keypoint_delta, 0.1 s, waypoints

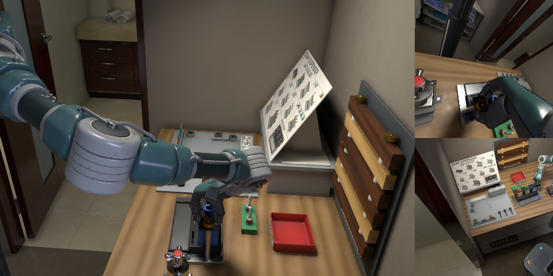R 16 609 712, 0 100 0, -73 0 69, 33, tips 16 23 124, 24 71 125, 6 71 125, -10 41 63, -21 39 58. Base. Camera 750, 1 47 88, 100 -2 0

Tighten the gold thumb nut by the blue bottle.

R501500500503501497496501503t500499500i500500500m500500500r500500502l500500501 B500500500
